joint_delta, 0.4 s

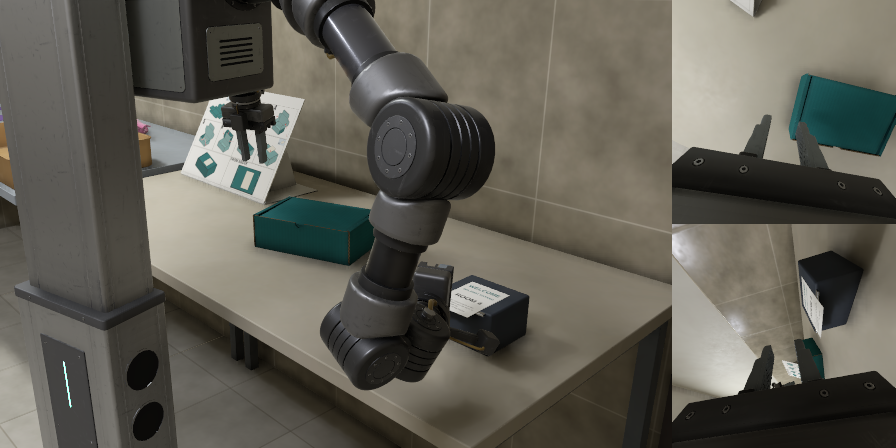R joints -45 53 -52 83 84 37 -24, 154 -465 926, 97 25 -6, -7 2 -100, 30. L joints 79 22 -101 112 -81 -25 6, 459 149 971, 17 2 -98, 9 -100 0, 35. Torso joints 889. Base. Camera -714 -850 1353, 79 52 -34, 55 -83 0

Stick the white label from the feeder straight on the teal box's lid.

R516446557433446542516500 L500500500501500499500500 B500500500
